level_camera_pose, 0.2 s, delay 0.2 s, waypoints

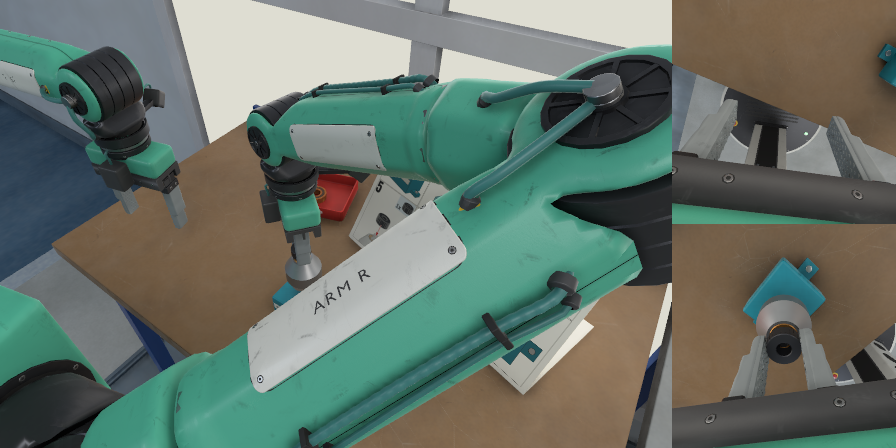R -65 497 456, 0 100 0, 26 0 -97, 29. L -289 457 501, 0 100 0, 93 0 -37, 82. Base. Camera 1480, -2 70 71, 100 2 0
R484624364500600500526500403029 L428614375500600500593500463082 B500500500

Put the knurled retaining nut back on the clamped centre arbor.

R484624364501600500448501415042
